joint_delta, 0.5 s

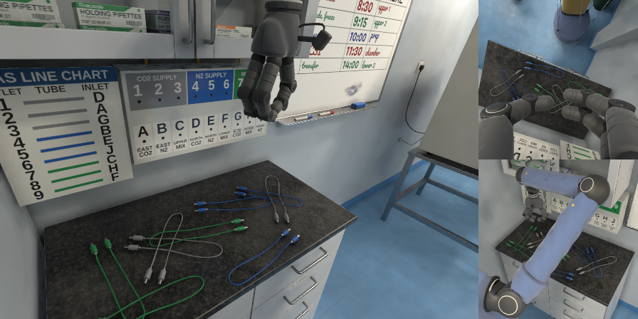R joints 146 32 -124 117 -68 40 79, 634 -159 495, 0 0 -100, 0 100 0, 14, tips 0 -19 159, 15 17 160, -15 17 160. Torso joints 779. Base. Camera 412 258 644, 50 -73 -47, -80 -59 7

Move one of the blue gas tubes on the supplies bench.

R503499500498498504498499t500500500i500500500m500500500 T449 B500500500
